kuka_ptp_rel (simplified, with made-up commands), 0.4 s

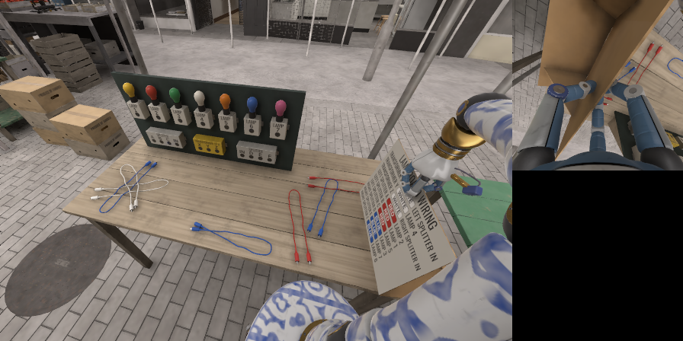R joints 48 17 32 90 -8 76 -105, 466 -171 328, 0 1 -100, 2 100 1, 0, tips 0 -10 144, 5 3 141, -4 3 142. Torso joints 569. Base. Head 14 46. Camera 18 170 775, 68 17 -72, 25 -97 0

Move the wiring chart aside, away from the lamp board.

PTP_REL {A1 0.05, A2 -0.13, A3 0.01, A4 0.12, A5 0.06, A6 -0.03, A7 -0.03}
GRIP(19.0)
SET_base({forward -0.6, left -37.4, turn_left -0.09})
